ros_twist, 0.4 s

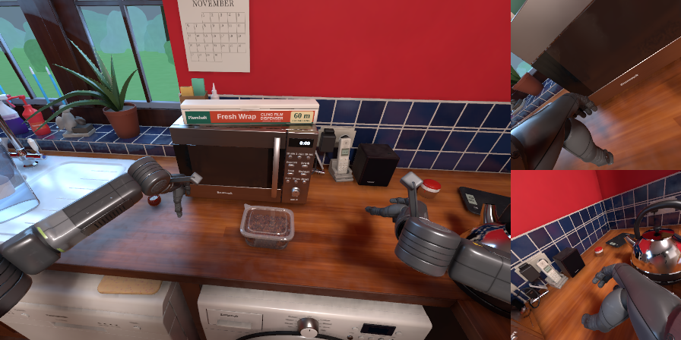R 487 -331 1098, 79 21 -57, 26 -97 0, 60, tips 15 9 125, 23 84 126, 6 84 126, -10 40 66, -21 39 60. L 606 236 1008, 6 1 -100, -100 -2 -6, 81, tips 15 3 124, 21 -93 125, 4 -93 125, -12 -93 122, -28 -97 106. Base. Head 0 34. Camera 81 0 1494, 82 0 -57, 0 -100 0

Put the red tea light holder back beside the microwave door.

right_twist: {linear: {x: 0.001, y: 0.001, z: 0.000}, angular: {x: 0.00, y: 0.00, z: 0.00}}
right_gripper: {position: 0.060}
right_thumb: {thumb_x: 0.000, thumb_y: 0.000, thumb_z: 0.000}
right_index: {index_x: 0.000, index_y: 0.000, index_z: 0.000}
right_middle: {middle_x: 0.000, middle_y: 0.000, middle_z: 0.000}
right_ring: {ring_x: 0.000, ring_y: 0.000, ring_z: 0.000}
right_little: {little_x: 0.000, little_y: 0.000, little_z: 0.000}
left_twist: {linear: {x: 0.099, y: 0.206, z: -0.051}, angular: {x: 0.00, y: -0.07, z: 0.16}}
left_gripper: {position: 0.074}
left_thumb: {thumb_x: 0.000, thumb_y: -0.008, thumb_z: 0.000}
left_index: {index_x: 0.000, index_y: 0.002, index_z: 0.000}
left_middle: {middle_x: 0.000, middle_y: 0.002, middle_z: 0.000}
left_ring: {ring_x: 0.000, ring_y: 0.000, ring_z: 0.000}
left_little: {little_x: -0.003, little_y: 0.001, little_z: -0.001}
cmd_vel: {linear: {x: 0.000, y: 0.000}, angular: {z: 0.000}}
head: {pan: 0.00, tilt: 0.00}
